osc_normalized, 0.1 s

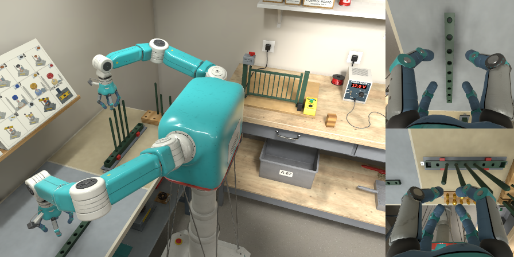R 491 -52 310, 1 0 -100, -71 -70 -1, 31, tips 0 -22 123, 22 0 123, 0 22 123, -22 0 122. L 395 507 148, -1 0 -100, 69 72 -1, 68, tips 0 41 123, 41 0 123, 0 -41 123, -41 0 123. Base. Camera -338 1038 1132, 29 -75 -59, -94 -35 -1

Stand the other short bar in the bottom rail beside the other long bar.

[-0.018, -0.124, 0.013, 0.000, 0.000, 0.000, 0.49, 0.000, 0.000, 0.000, 0.000, 0.000, 0.000, 0.000, 0.000, 0.000, 0.002, 0.000, 0.006, 0.000, 0.000, 0.000, 0.000, 0.000, 0.000, -0.08, 0.000, 0.000, 0.000, 0.000, 0.000, 0.000, 0.000, 0.000, 0.000, 0.000, 0.000, 0.000, 0.000, 0.000, 0.000]
